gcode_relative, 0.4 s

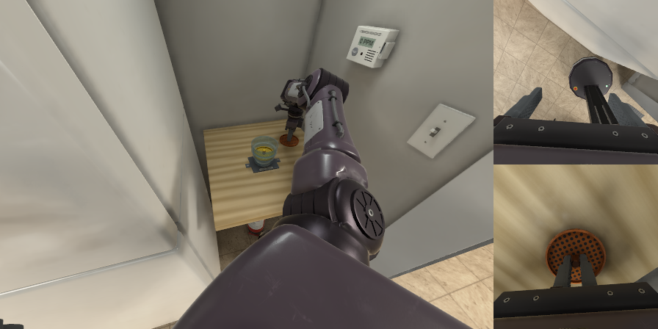R 332 -780 23, 0 0 -100, 19 -98 0, 13. L 321 146 269, 0 0 -100, -18 -98 0, 110. Base. Head -54 45. Camera 102 -69 529, 41 -58 -70, -81 -58 0

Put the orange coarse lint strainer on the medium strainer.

T1 G91 G1 X0.5 Y1.3 Z9.3 A0.0 B0.0 C0.0 S0.4
